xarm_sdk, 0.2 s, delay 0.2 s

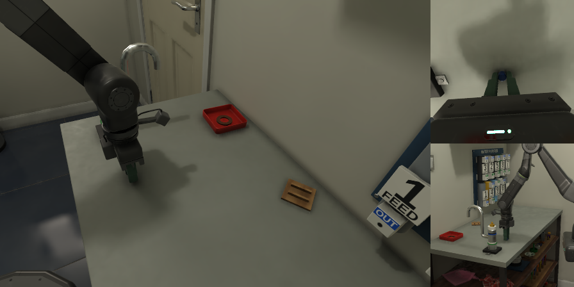R 504 -119 16, 0 0 -100, -29 -96 0, 17. Base. Camera 324 -521 481, 58 48 -66, 68 -73 7
arm.set_servo_cartesian([503.8, -119.4, 15.9, -179.8, 0.0, -16.7])
arm.set_gripper_position(134)
base.move(0.0, 0.0, 0.0)

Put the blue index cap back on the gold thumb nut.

arm.set_servo_cartesian([503.8, -119.3, 84.7, -179.8, 0.0, -16.7])
arm.set_gripper_position(106)
base.move(0.0, 0.1, 0.0)
